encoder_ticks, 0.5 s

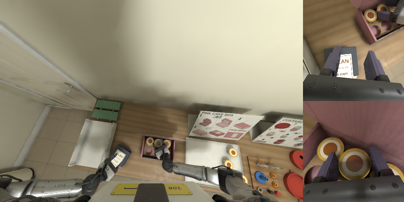R joints -2 29 -83 93 -69 -53 -85, 196 -53 66, 79 34 -51, 44 -89 9, 63. L joints 0 68 -95 131 -58 -44 -96, 101 213 202, 52 -48 -71, -68 -73 0, 50. Torso joints 749. Base. Head 0 69. Camera 216 0 932, 36 0 -93, 0 -100 0
2021,2380,1099,3109,1262,1449,1081,63,2048,2825,963,3539,1388,1543,958,50,749,0,0,2048,2048,2830

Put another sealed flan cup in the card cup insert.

2022,2377,1099,3101,1258,1452,1088,78,2048,2825,963,3539,1388,1543,958,50,749,0,0,2048,2048,2830
